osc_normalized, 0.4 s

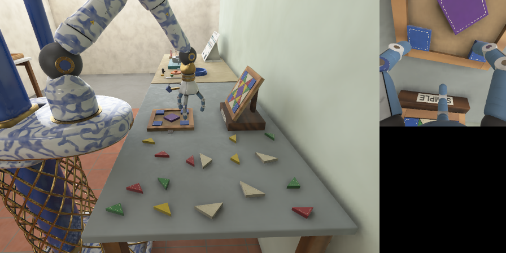R 443 253 58, 1 1 -100, 30 96 1, 110, tips 0 -65 147, 53 31 147, -54 31 147. Base. Camera 436 -645 470, 1 87 -49, 100 -2 -1

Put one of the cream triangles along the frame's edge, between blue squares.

[0.183, -0.570, -0.023, 0.003, 0.009, -0.432, -0.11, 0.000, 0.069, -0.001, -0.078, -0.043, -0.013, 0.075, -0.044, -0.006, 0.000, 0.000, 0.000]
